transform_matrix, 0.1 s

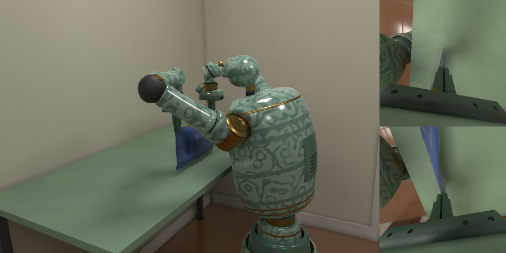R 390 -149 200, 0 -1 -100, 100 1 0, 2. L 390 155 199, -1 0 -100, 100 1 -1, 2. Base. Camera -395 1278 548, 53 -82 -24, -85 -53 -5
right matrix: -0.009 1.000 -0.002 0.390 1.000 0.009 -0.008 -0.149 -0.008 -0.002 -1.000 0.200; gripper: 0.002
left matrix: -0.014 1.000 -0.009 0.390 1.000 0.014 -0.003 0.155 -0.003 -0.009 -1.000 0.199; gripper: 0.002
base: 0.000 0.000 0.000

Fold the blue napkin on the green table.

right matrix: -0.009 1.000 -0.008 0.396 1.000 0.009 -0.008 -0.149 -0.008 -0.008 -1.000 0.181; gripper: 0.000
left matrix: -0.014 1.000 -0.015 0.395 1.000 0.014 -0.004 0.156 -0.004 -0.015 -1.000 0.181; gripper: 0.000
